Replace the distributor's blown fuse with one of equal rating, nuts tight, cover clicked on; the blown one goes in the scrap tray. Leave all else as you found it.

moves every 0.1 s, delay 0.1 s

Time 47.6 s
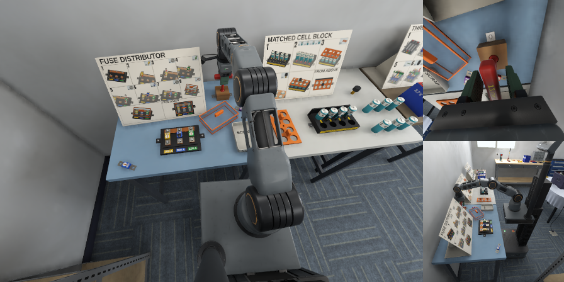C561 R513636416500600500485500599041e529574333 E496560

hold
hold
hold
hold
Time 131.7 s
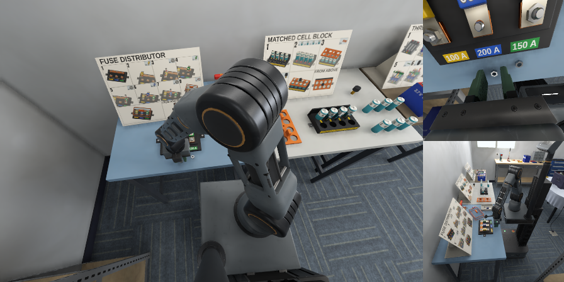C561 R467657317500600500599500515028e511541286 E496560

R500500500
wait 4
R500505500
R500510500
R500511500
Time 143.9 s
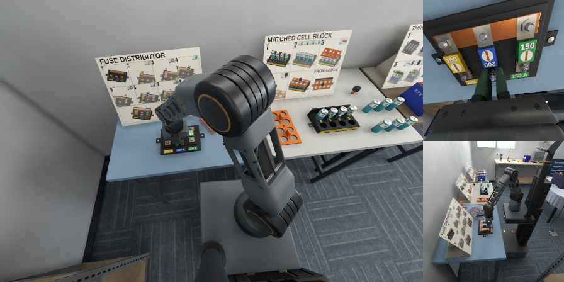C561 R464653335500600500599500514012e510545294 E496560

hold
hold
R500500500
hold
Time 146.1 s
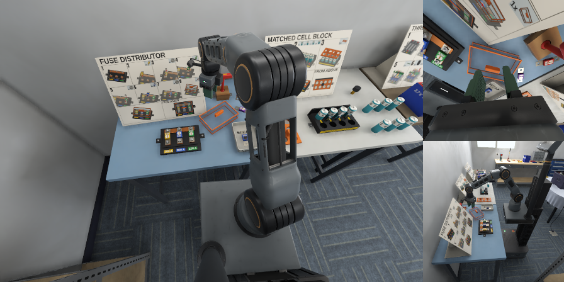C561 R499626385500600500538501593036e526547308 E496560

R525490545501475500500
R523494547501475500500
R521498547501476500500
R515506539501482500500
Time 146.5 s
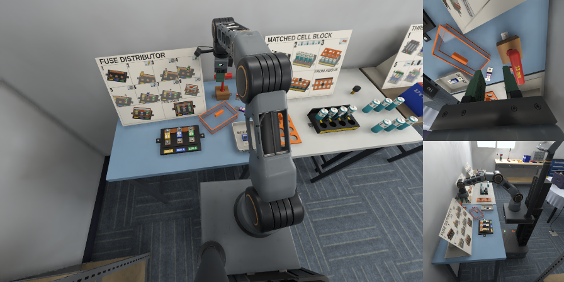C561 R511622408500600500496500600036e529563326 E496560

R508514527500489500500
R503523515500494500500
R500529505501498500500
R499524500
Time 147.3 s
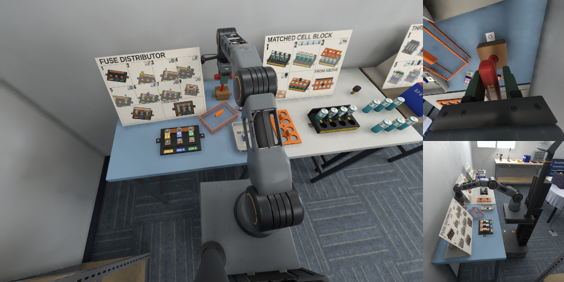C561 R513636416500600500485500599036e529574333 E496560

R500500500500500500464
hold
hold
hold
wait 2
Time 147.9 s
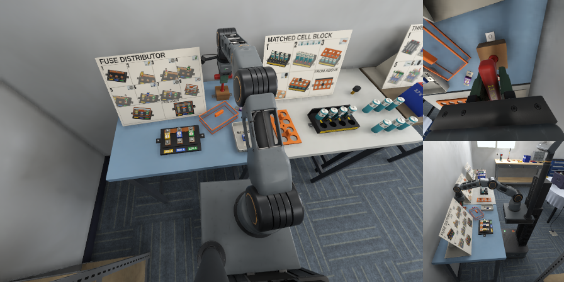C561 R513636416500600500485500599020e529574333 E496560

hold
hold
R500488500
R500476499
R499467496500499500500
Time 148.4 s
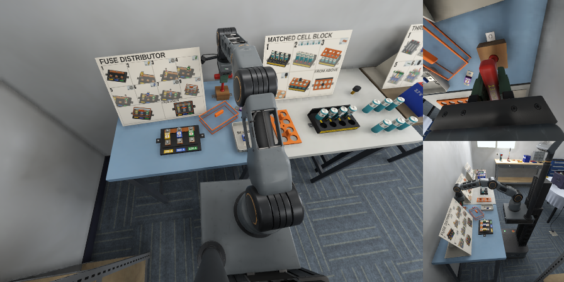C561 R513634416500600500485500599020e529574333 E496560

R498466490500497500500
R494468476499491500500
R490474463499486500500
R485481455500484500500
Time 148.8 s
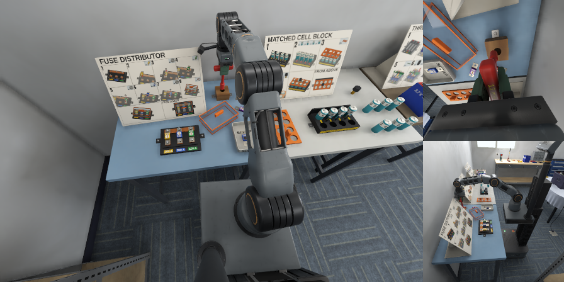C561 R512620410500600500479500598020e529565327 E496560

R482489454500484500500
R479494454500484500500
R476498454499483500500
R473501455499483500500
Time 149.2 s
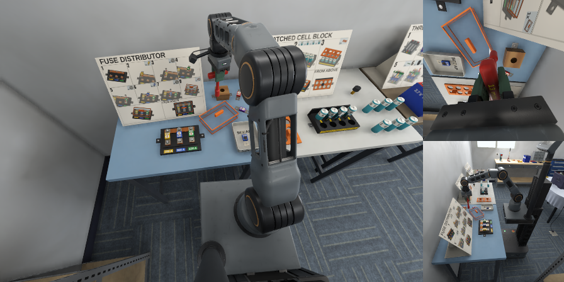C561 R505615391500600501456500590020e528548311 E496560

R472503457499484500500
R471505458500484500500
R471506459500483500500
R469507460499483501500
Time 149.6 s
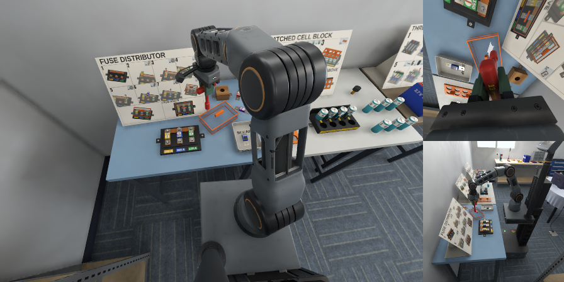C561 R493616371500600500435500576020e526541297 E496560

R468508461499484501500
R468509462500484500500
R467510463500484500500
R467511465500484500500
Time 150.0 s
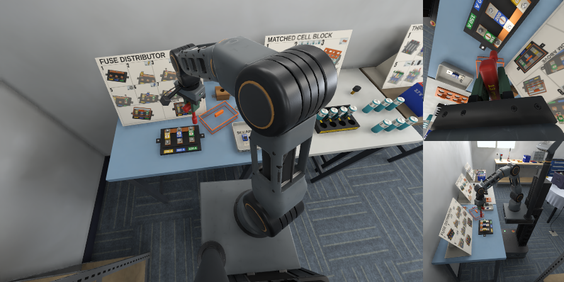C561 R477621351500600500416500554020e523538288 E496560

R468511468499485500500
R475510475499490501500
R483508484500495501500
R492504493
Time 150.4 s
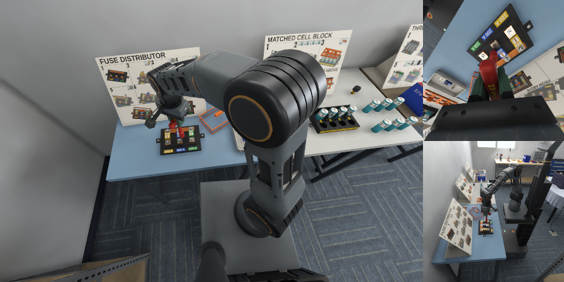C561 R466625339500600500408500539020e521538286 E496560

R497501498
hold
hold
hold
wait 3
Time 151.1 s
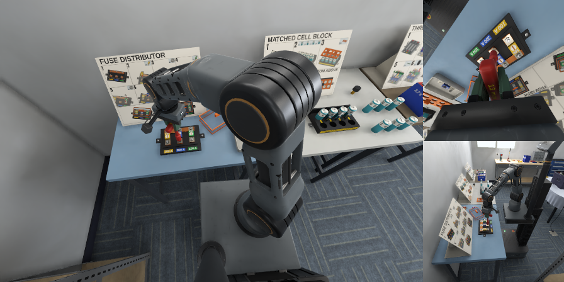C561 R464626337500600500407500537020e519538285 E496560

hold
R500501500
R501503500
R501506500
R500508500
R500509500
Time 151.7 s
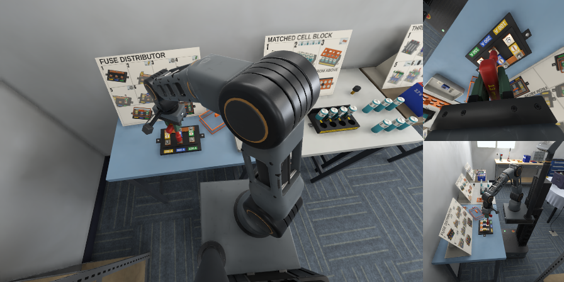C561 R464628337500600500407500537020e519539286 E496560

R500508500
R500504500
hold
hold
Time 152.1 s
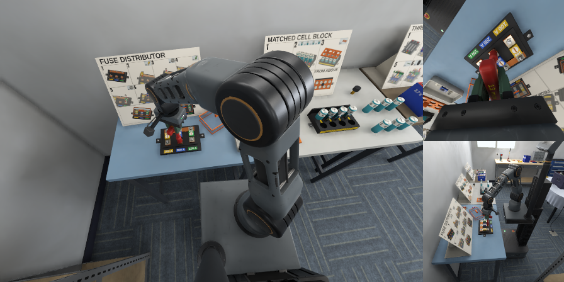C561 R464631337500600500407500537020e518539287 E496560

R500500500500524500500
R500499500500548500500
R500499500500556500500
R500499500500557499500
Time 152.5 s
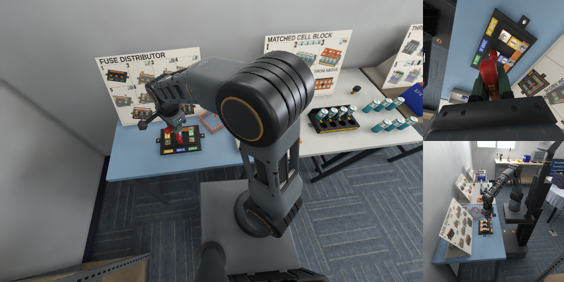C561 R464631337500600500434500575020e518539287 E496560

R500499500500559499500
R499499500501559500500
R500499500501558500500
R499499500500558500500
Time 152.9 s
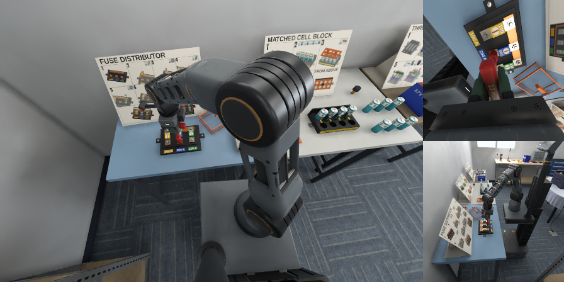C561 R464631337500600500517500599020e518539287 E496560

R499499500500559500500
R499499500501560500500
R500499500501559500500
R500499501500558500500
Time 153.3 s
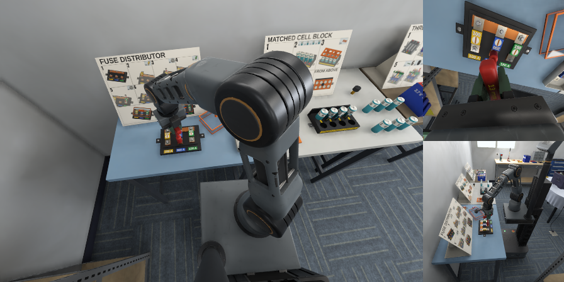C561 R464631337501600500592499540020e518539287 E496560

R500499501500560500500
R500499501501559500500
R500499500501558500500
R500499501501558500500
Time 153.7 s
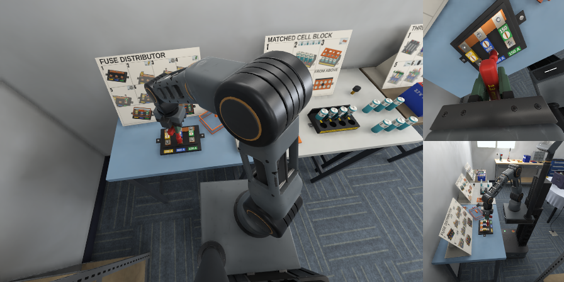C561 R464631337500600500593499463020e518539287 E496560

R500499501501559500500
R500499501501559500500
R500499501501559500500
R500499501501559500500
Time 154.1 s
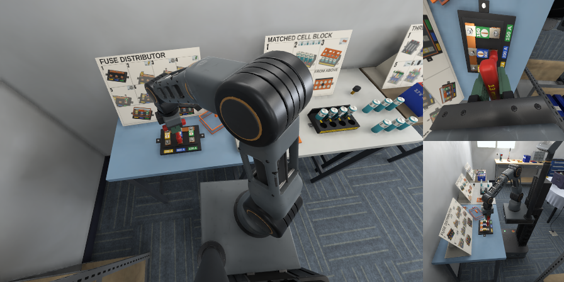C561 R464630337500600500530500405020e518539287 E496560

R500500500501558500500
R500499500501553500500
R500494500501531500500
R500489501500504500500
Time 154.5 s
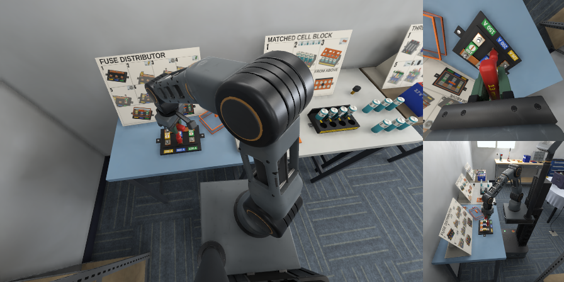C561 R464630337500600500452500412020e518539287 E496560

R500491501500479500500
R500497500500461500500
R500500499500450501500
R500500499500445501500
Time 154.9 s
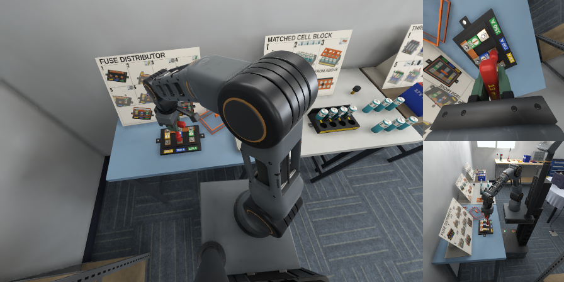C561 R464628337500600500499500400020e519539286 E496560

R500499500500442500500
R500499500500441500500
R500499500499441500500
R500499500499441500500
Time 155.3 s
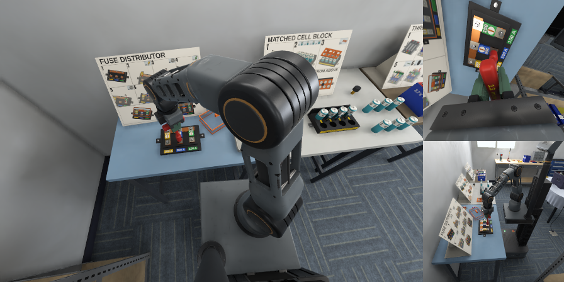C561 R464628337500600500569500428020e519539286 E496560

R500499500500441500500
R500500499500441501500
R500499499499441501500
R500499500500441500500
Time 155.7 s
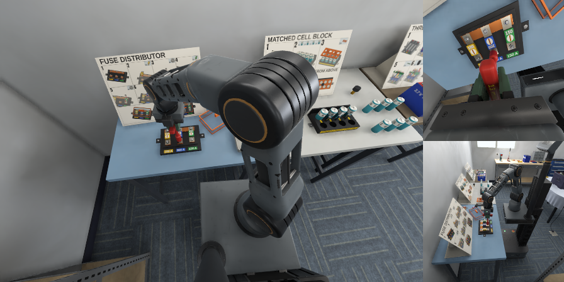C561 R464628337500600500600500509020e519539286 E496560

R501500500500441500500
R501500500500441500500
R501499500500441500500
R500499500500441500500
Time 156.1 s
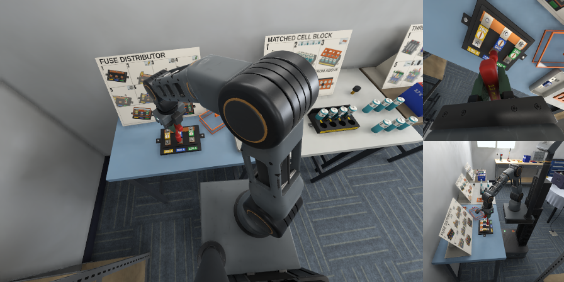C561 R464628337500600500556500583020e519539286 E496560

R500499500499441500500
R500499500499442500500
R501499500500442501500
R501499500500441501500
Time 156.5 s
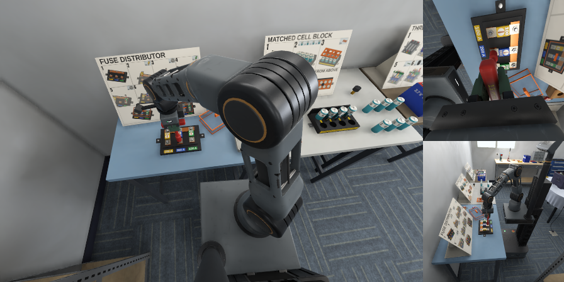C561 R464628337500600500460500592020e519538286 E496560

R501499500500441500500
R500500501500442500500
R500500500500446501500
R500499500500454501500
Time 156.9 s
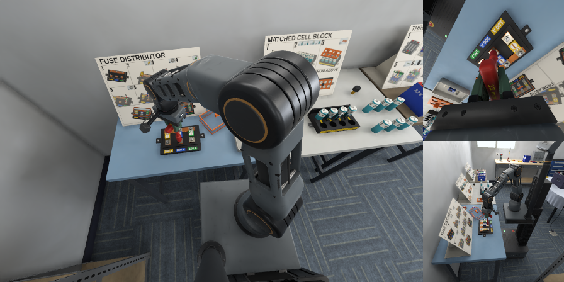C561 R464628337500600500407500538020e519539286 E496560

R500499500500469500500
R500499500500484500500
R500500500500494500500
R500501500
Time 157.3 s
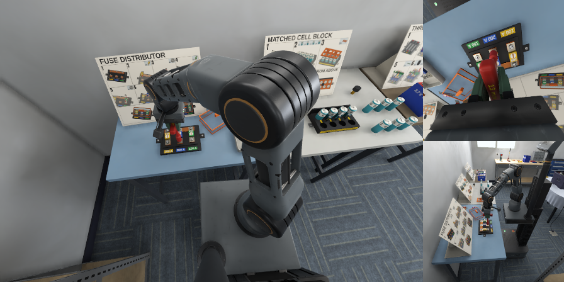C561 R464628337500600500400500499020e519538286 E496560

R500501500
hold
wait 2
R501501500500499500500
R501505500
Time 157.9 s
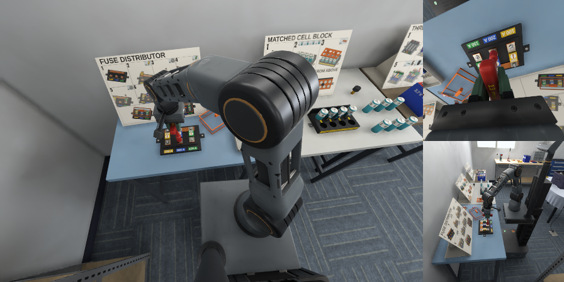C561 R464628337500600500400500498020e519539286 E496560

R500509500
R500507500
hold
hold
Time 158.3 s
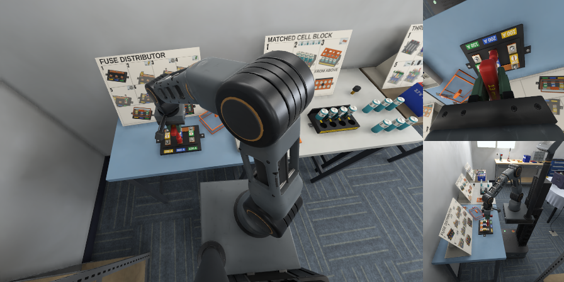C561 R464631337500600501400500498020e518539287 E496560

R500500500500523500500
R500499500500546500500
R500499500500555500500
R500499500500557500500
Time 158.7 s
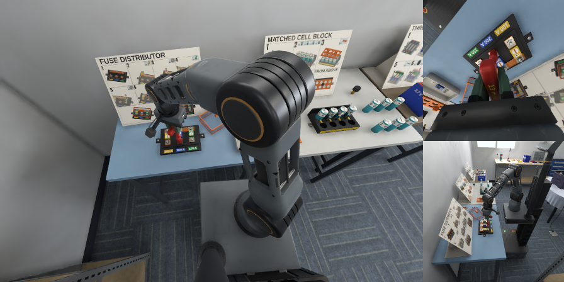C561 R464631337500600500409500541020e518539287 E496560

R500499500500559500500
R500499500500559500500
R500499500500559500500
R499499500500559500500
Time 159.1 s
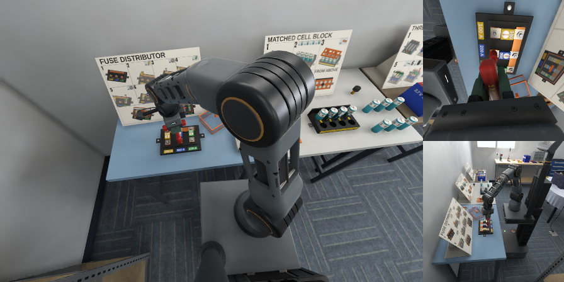C561 R464631337500600500474500596020e518539287 E496560

R499499500500559500500
R499499500500559500500
R499499500500559500500
R499499500501560500500
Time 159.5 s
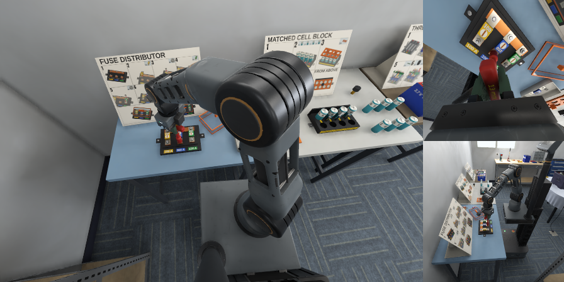C561 R464631337500600500559500581020e518539287 E496560

R500499500501559500500
R500499501501559500500
R500499501500559500500
R500499501501559500500
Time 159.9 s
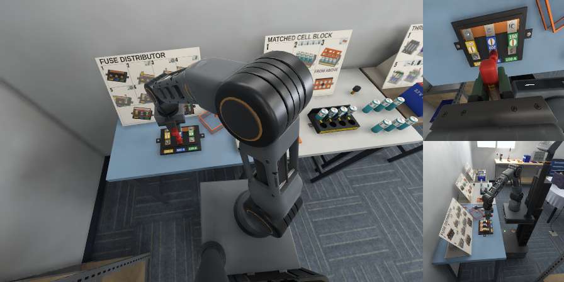C561 R464631337501600499600499505020e518539287 E496560

R500499501501559500500
R500499501501559500500
R500499501501559500500
R500499501501559499500
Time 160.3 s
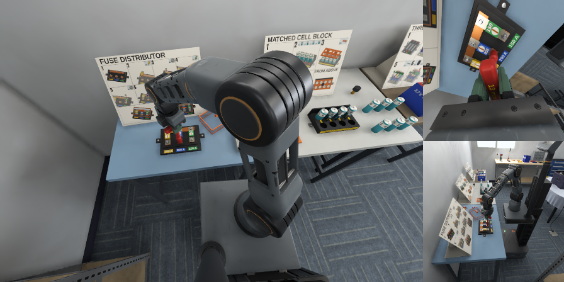C561 R464631337500600499566499425020e518539287 E496560

R500499501501559499500
R501499501501559500500
R501499500501557500500
R501498500501550499500
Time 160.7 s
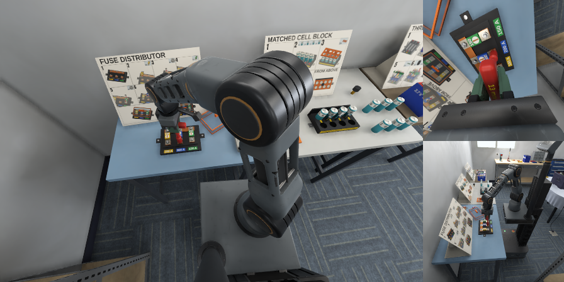C561 R464630338500600499484499401020e518539287 E496560

R500494500501528499500
R500491500500503500500
R500493500500479500500
R500497500500462500500
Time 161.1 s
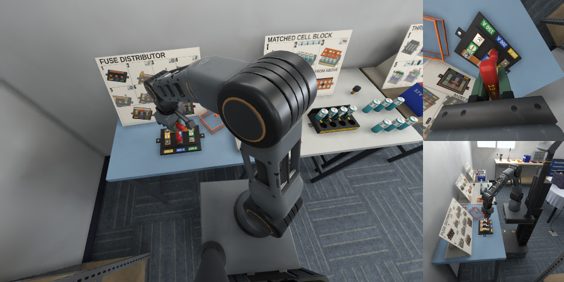C561 R464628338500600500463500407020e519539286 E496560

R500499500500450500500
R500499500500444501500
R500499500499442501500
R500499500499442500500
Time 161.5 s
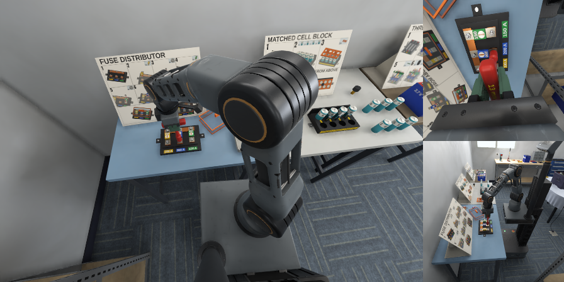C561 R464628337500600500532500405020e519539286 E496560

R500500500500441500500
R500500499500441501500
R500499499500441501500
R500499500500441500500
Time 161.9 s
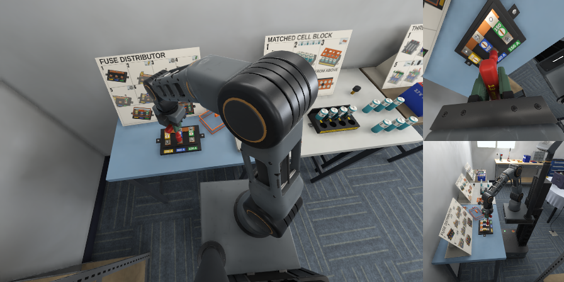C561 R464628337500600500594500465020e519539286 E496560

R500499500500442500500
R501499500500441500500
R501499500500441500500
R501500500499441500500
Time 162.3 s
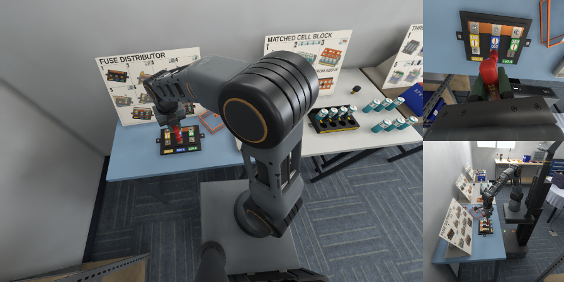C561 R464628337500600500586500551020e519539286 E496560

R500500500499441500500
R500499500500442501500
R501499499500442501500
R501499500500441500500
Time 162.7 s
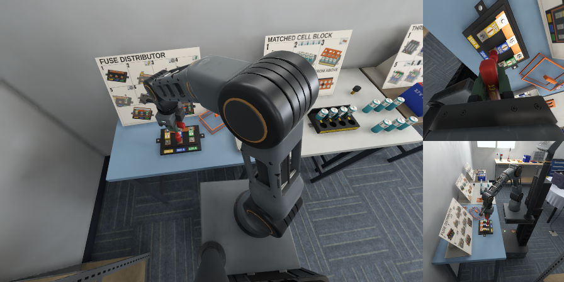C561 R464628337500600500504500600020e519538286 E496560

R500499501500441500500
R500500500500441500500
R500500500500441500500
R500499500499441501500
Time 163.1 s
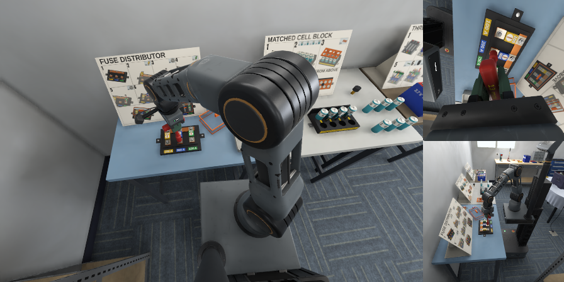C561 R464628337500600500424500565020e519539286 E496560

R500499500499447501500
R501499501500454500500
R500499500500469500500
R500500500500484500500
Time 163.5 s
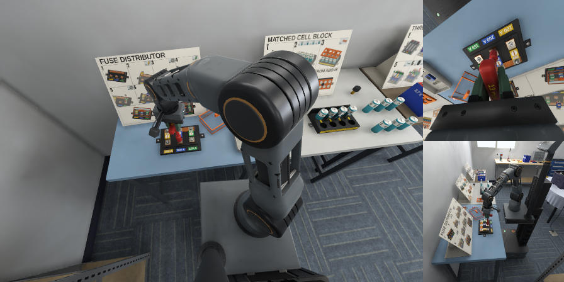C561 R464628337500600500400500504020e519539286 E496560

R500501500500493500500
R500502500
R500505500
R501508500
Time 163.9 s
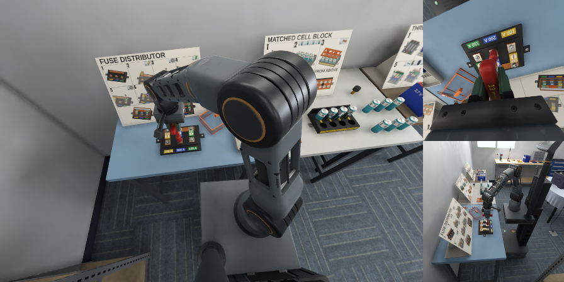C561 R464629337500600500400500498020e519539286 E496560

R501506500
hold
hold
R500500500500523500500
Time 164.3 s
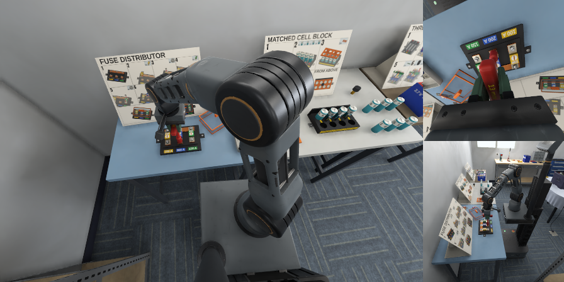C561 R464631338500600500400500498020e518539287 E496560

R500499499500546500500
R500499499500555499500
R500499500500557499500
R500499500500558500500
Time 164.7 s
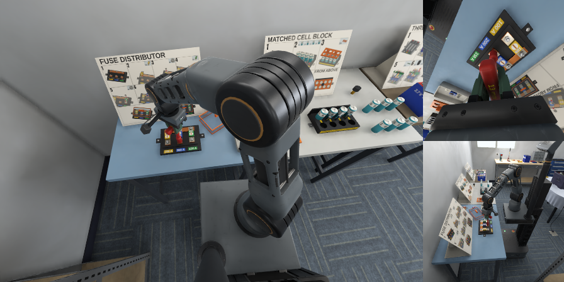C561 R464631337500600500420500560020e518539287 E496560

R500499500500559500500
R500499499500558500500
R500499499500559500500
R499499500500559500500
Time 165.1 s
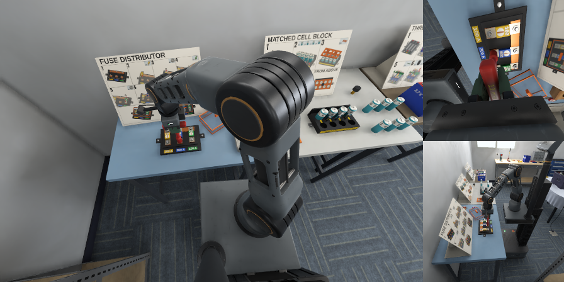C561 R464631337500600500496500600020e518539287 E496560

R499499500500558500500
R499499500500559500500
R499499500500559500500
R499499500500559500500
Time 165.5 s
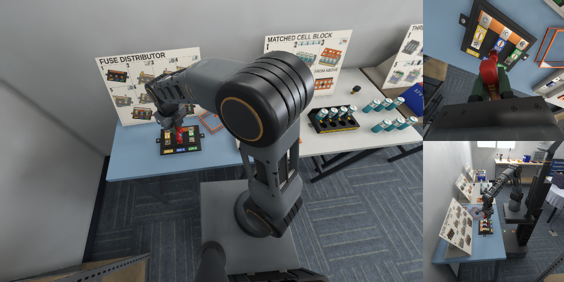C561 R464631337500600500575500566020e518539287 E496560

R500499500501559500500
R500499501501560500500
R500499501500560500500
R500499501500558500500
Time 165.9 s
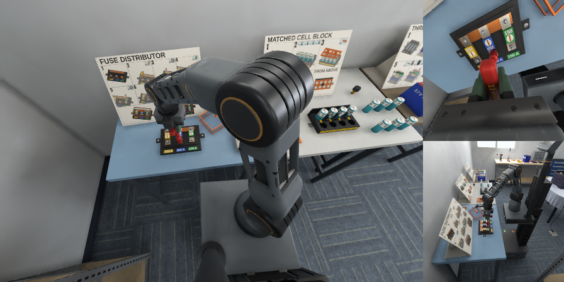C561 R464630337500600500598500482020e518539287 E496560

R500499501501558500500
R500499501501559499500
R500499501501559499500
R500499501501559500500
